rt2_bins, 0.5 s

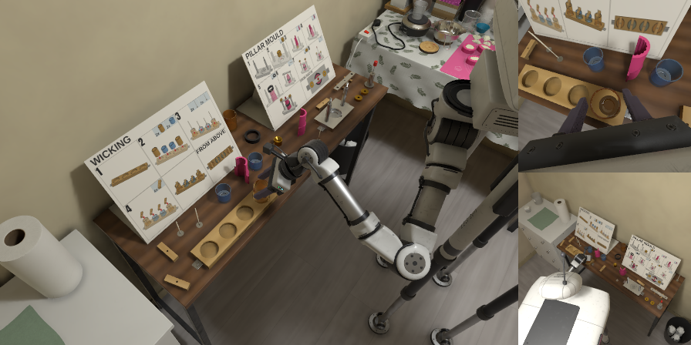R 710 178 74, 61 8 -79, 13 -99 0, 63. Base. Camera 528 782 961, 18 -58 -79, -96 -30 0

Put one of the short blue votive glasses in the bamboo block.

0 137 102 157 129 123 157 110 128 128 128
